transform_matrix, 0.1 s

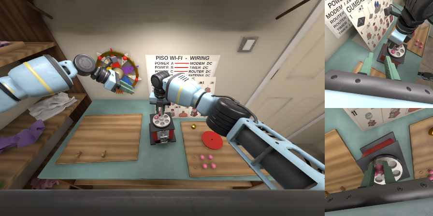R 564 12 164, -4 2 -100, -9 -100 -2, 23. L 589 165 305, 24 -67 -70, -94 -34 0, 30. Base. Head 0 44. Camera 121 0 627, 72 0 -70, 0 -100 0
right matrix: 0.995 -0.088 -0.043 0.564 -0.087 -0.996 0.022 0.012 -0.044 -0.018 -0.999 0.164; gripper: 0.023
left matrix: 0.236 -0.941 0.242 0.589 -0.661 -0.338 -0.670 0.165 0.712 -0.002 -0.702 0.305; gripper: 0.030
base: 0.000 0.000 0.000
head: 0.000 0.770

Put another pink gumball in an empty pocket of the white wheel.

right matrix: 0.995 -0.092 -0.047 0.564 -0.092 -0.996 0.013 0.011 -0.048 -0.008 -0.999 0.157; gripper: 0.018
